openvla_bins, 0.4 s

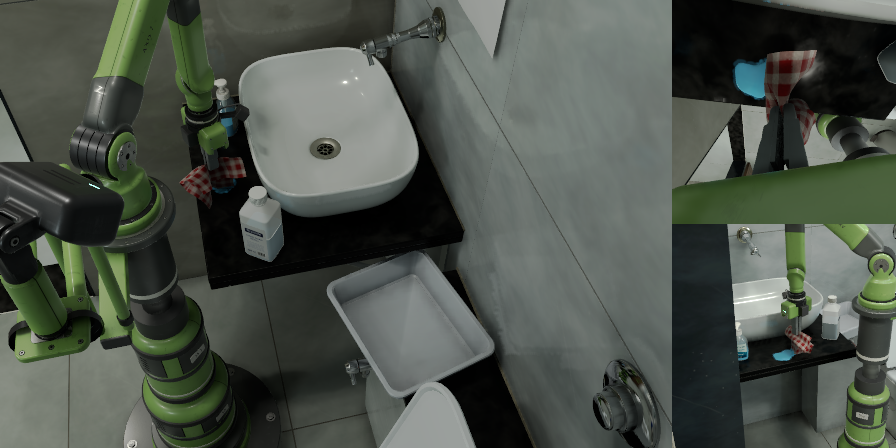R -262 -119 1501, 0 65 76, 58 62 -53, 4. Camera 1847, -1 -65 -76

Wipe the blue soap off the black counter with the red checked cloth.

128 128 128 128 130 129 15
